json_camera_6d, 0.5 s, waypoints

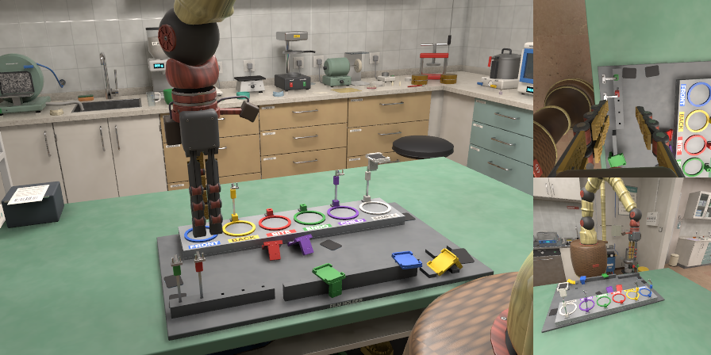R -100 61 735, 2 92 38, -27 -36 89, 44. Base. Camera 483, -3 -94 -34
{"arm": {"position": [-0.100, 0.061, 0.735], "rotation": [-0.964, 0.123, -0.236, -0.265, -0.365, 0.893], "gripper": 0.044}, "base": [0.000, 0.000, 0.000]}

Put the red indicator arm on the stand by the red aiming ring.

{"arm": {"position": [-0.112, 0.087, 0.722], "rotation": [-0.964, 0.121, -0.238, -0.266, -0.361, 0.894], "gripper": 0.044}, "base": [0.000, 0.000, 0.000]}
